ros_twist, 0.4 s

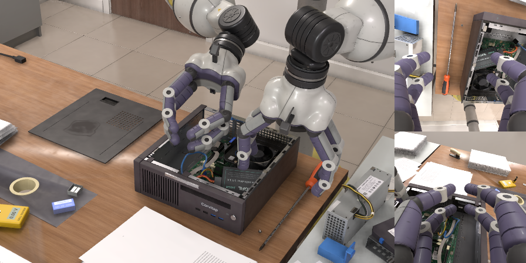R 1007 209 157, 88 18 -45, 27 -95 16, 20, tips 29 -22 234, 29 23 235, -29 23 235, -29 -23 235. L 931 433 126, -3 -10 -99, 24 -97 9, 146, tips 30 86 235, 29 -86 234, -29 -86 235, -29 86 234. Camera 1924 925 930, -67 -50 -55, -61 79 2

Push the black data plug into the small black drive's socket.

right_twist: {linear: {x: 0.000, y: 0.005, z: -0.069}, angular: {x: -0.23, y: 0.05, z: -0.34}}
right_gripper: {position: 0.020}
right_thumb: {thumb_x: 0.000, thumb_y: 0.000, thumb_z: 0.000}
right_index: {index_x: 0.000, index_y: 0.000, index_z: 0.000}
right_middle: {middle_x: 0.000, middle_y: 0.000, middle_z: 0.000}
right_ring: {ring_x: 0.000, ring_y: 0.000, ring_z: 0.000}
left_twist: {linear: {x: -0.001, y: 0.003, z: 0.000}, angular: {x: 0.00, y: 0.00, z: 0.00}}
left_gripper: {position: 0.146}
left_thumb: {thumb_x: 0.000, thumb_y: 0.000, thumb_z: 0.000}
left_index: {index_x: 0.000, index_y: 0.000, index_z: 0.000}
left_middle: {middle_x: 0.000, middle_y: 0.000, middle_z: 0.000}
left_ring: {ring_x: 0.000, ring_y: 0.000, ring_z: 0.000}
